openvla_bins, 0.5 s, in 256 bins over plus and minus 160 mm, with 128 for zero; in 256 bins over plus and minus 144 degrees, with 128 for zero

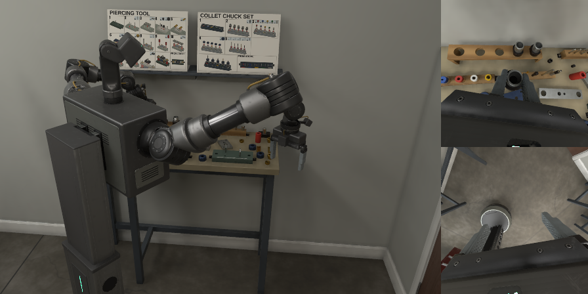R 237 50 1458, -1 89 46, 73 32 -60, 110. L -379 -191 2210, 22 37 90, 94 17 -30, 30. Base. Camera 1032, 1 -89 -46

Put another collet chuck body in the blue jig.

128 128 128 128 128 128 255 142 179 48 128 128 128 0 128 128 128
